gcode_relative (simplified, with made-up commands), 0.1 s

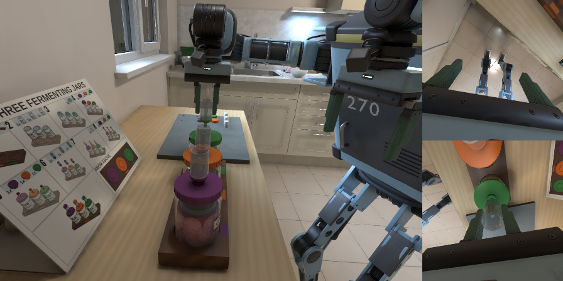R 507 -195 219, 0 0 -100, 92 -40 1, 33. L 336 107 244, 0 0 -100, 0 -100 0, 110. Base. Camera 725 355 396, -36 -84 -41, -93 37 5

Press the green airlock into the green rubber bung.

T1 G91 G1 X-0.1 Y0.0 Z-0.7 A0.0 B0.0 C0.0 S23.3
